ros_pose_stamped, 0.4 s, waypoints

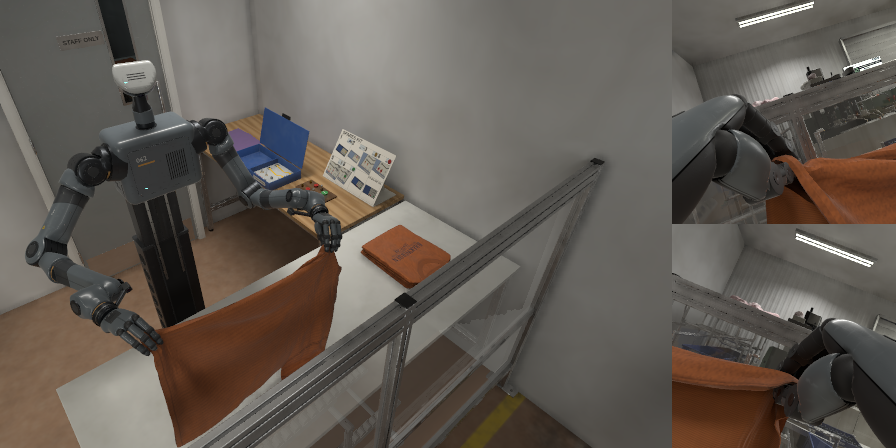R 717 -323 1276, 70 34 -63, 67 -1 74, 0, tips 18 47 120, 24 58 125, 6 55 124, -13 51 121. L 722 248 1276, 67 -43 -61, -67 0 -74, 0, tips 16 -43 121, 24 -56 126, 6 -53 125, -13 -48 121. Base. Camera 1533 -473 2195, -58 54 -60, 67 74 2
right_pose: {position: {x: 0.7174, y: -0.3227, z: 1.2763}, orientation: {x: 0.590, y: 0.682, z: 0.398, w: 0.168}}
right_gripper: {position: 0.0000}
right_thumb: {thumb_x: 0.0176, thumb_y: 0.0467, thumb_z: 0.1201}
right_index: {index_x: 0.0245, index_y: 0.0580, index_z: 0.1251}
right_middle: {middle_x: 0.0056, middle_y: 0.0554, middle_z: 0.1241}
right_ring: {ring_x: -0.0129, ring_y: 0.0507, ring_z: 0.1210}
left_pose: {position: {x: 0.7216, y: 0.2485, z: 1.2765}, orientation: {x: -0.566, y: 0.695, z: -0.421, w: 0.138}}
left_gripper: {position: 0.0000}
left_thumb: {thumb_x: 0.0164, thumb_y: -0.0435, thumb_z: 0.1210}
left_index: {index_x: 0.0243, index_y: -0.0563, index_z: 0.1255}
left_middle: {middle_x: 0.0056, middle_y: -0.0534, middle_z: 0.1249}
left_ring: {ring_x: -0.0126, ring_y: -0.0475, ring_z: 0.1208}
base: {forward: 0.0000, left: 0.0000, turn_left: 0.000}

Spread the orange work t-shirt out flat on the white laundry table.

right_pose: {position: {x: 0.6684, y: -0.3225, z: 1.2387}, orientation: {x: 0.584, y: 0.680, z: 0.407, w: 0.176}}
right_thumb: {thumb_x: 0.0210, thumb_y: 0.0680, thumb_z: 0.1084}
right_index: {index_x: 0.0225, index_y: 0.0372, index_z: 0.1159}
right_middle: {middle_x: 0.0056, middle_y: 0.0455, middle_z: 0.1192}
right_ring: {ring_x: -0.0130, ring_y: 0.0506, ring_z: 0.1210}
left_pose: {position: {x: 0.6728, y: 0.2485, z: 1.2392}, orientation: {x: -0.560, y: 0.692, z: -0.431, w: 0.148}}
left_thumb: {thumb_x: 0.0214, thumb_y: -0.0688, thumb_z: 0.1076}
left_index: {index_x: 0.0223, index_y: -0.0328, index_z: 0.1146}
left_middle: {middle_x: 0.0056, middle_y: -0.0434, middle_z: 0.1195}
left_ring: {ring_x: -0.0128, ring_y: -0.0473, ring_z: 0.1207}
base: {forward: -0.0006, left: 0.0000, turn_left: 0.000}
